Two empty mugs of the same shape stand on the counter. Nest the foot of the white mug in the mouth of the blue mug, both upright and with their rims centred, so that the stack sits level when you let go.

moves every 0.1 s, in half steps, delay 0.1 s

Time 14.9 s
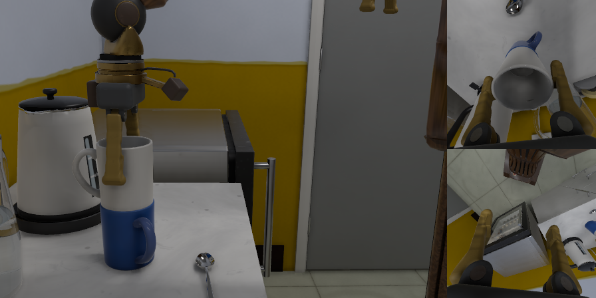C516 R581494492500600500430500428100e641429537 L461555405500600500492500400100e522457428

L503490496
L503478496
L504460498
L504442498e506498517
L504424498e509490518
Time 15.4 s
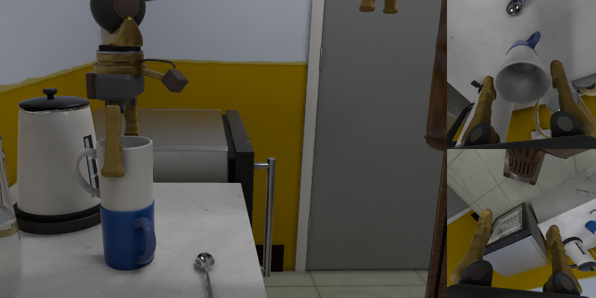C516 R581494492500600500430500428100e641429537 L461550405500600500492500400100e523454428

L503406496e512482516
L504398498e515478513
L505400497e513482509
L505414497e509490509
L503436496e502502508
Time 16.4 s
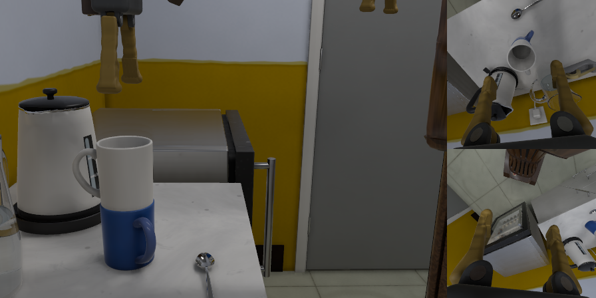C516 R581494492500600500430500428100e641429537 L461524405500600500492500400100e530442429

hold
hold
hold
hold
hold
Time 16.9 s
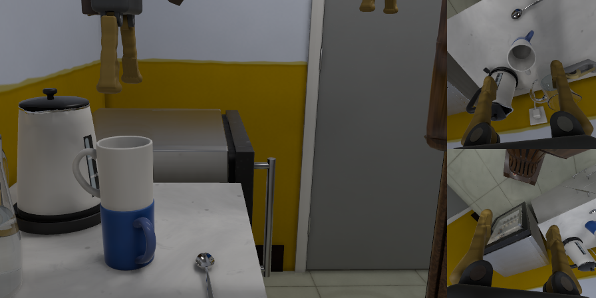C516 R581494492500600500430500428100e641429537 L461524405500600500492500400100e530442429

hold
hold
hold
hold
hold
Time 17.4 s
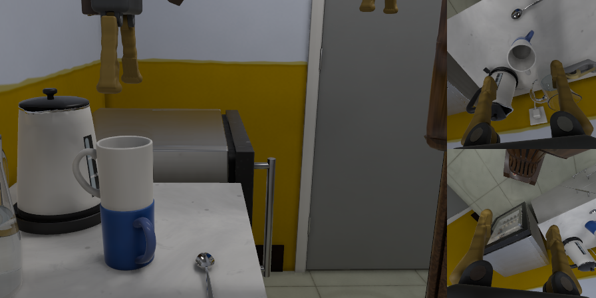C516 R581494492500600500430500428100e641429537 L461524405500600500492500400100e530442429

hold
hold
hold
hold
hold
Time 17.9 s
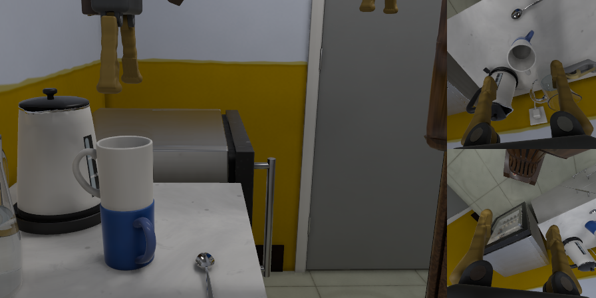C516 R581494492500600500430500428100e641429537 L461524405500600500492500400100e530442429

done
